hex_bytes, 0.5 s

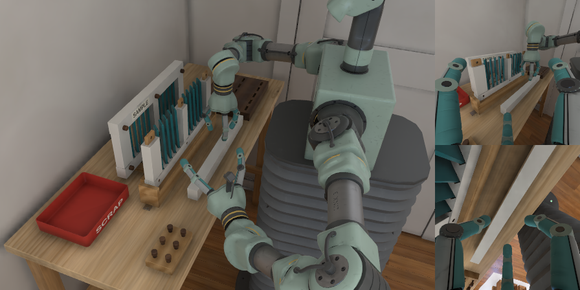R 30 765 1070, 1 100 0, 93 -1 -36, 66, tips 0 -41 147, 36 21 147, -36 21 147. L -1 651 736, -31 -6 95, 83 -50 24, 142, tips 0 82 147, 71 -41 147, -71 -41 147. Base. Camera 847, 1 61 79, 100 -2 0

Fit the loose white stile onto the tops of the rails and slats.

7FD7F8910800800800884800800800800800800800800800800800800800800800000800800800800800800800800800800800800
